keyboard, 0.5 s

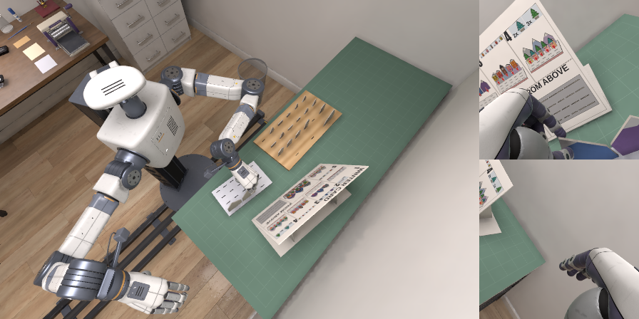R -257 713 -52, 0 100 0, 95 0 -32, 96, tips 15 -12 123, 21 106 124, 4 106 125, -13 107 122, -28 104 102. L -38 953 277, 10 99 -10, -71 14 69, 3, tips 15 -33 124, 16 -60 125, 7 -43 70, -10 -40 63, -22 -39 56. Base. Camera 1877, -7 92 39, 100 8 0

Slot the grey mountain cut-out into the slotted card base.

L> d46 r27 w42 q1 middle 0 -1 3 ring 0 0 1 little 0 0 2
